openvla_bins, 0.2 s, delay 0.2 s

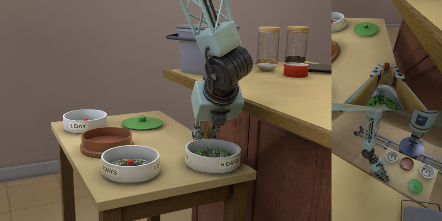R 113 88 1225, -11 57 81, 99 -3 16, 15. Camera 437, 1 -96 -27

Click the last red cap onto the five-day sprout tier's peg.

128 126 128 128 128 128 0
